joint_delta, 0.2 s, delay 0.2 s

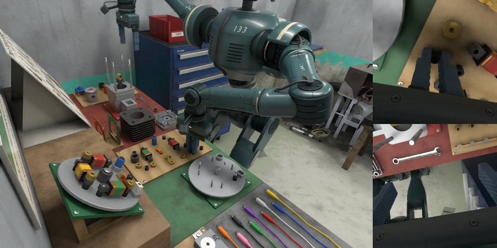R joints -15 120 28 117 -59 86 -142, 356 -322 259, 0 0 -100, 0 -100 0, 110. L joints 85 43 -104 117 -102 76 -89, 379 149 14, 0 0 -100, 25 -97 0, 12. Torso joints 356. Base. Camera 805 614 525, -54 -64 -54, -78 62 5

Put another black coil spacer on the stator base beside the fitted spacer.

L514505511507518514498488 B500500500
